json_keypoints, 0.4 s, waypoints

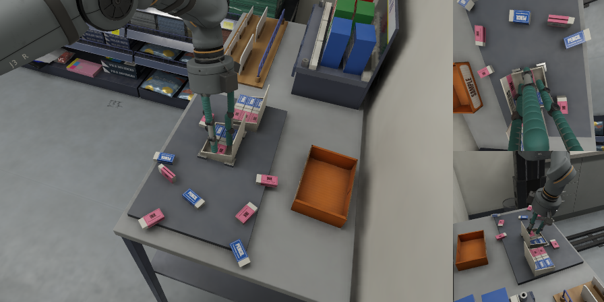R 589 -244 904, -30 -22 -93, -47 88 -6, 37. Camera 122 -396 1483, 60 17 -78, 31 -95 4
{"arm": {"points": [624.7, -217.5, 1015.4, 602.6, -268.6, 905.4, 575.9, -218.6, 902.2]}}

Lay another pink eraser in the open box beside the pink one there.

{"arm": {"points": [626.6, -216.9, 1072.0, 606.7, -266.9, 961.1, 578.9, -217.4, 958.3]}}
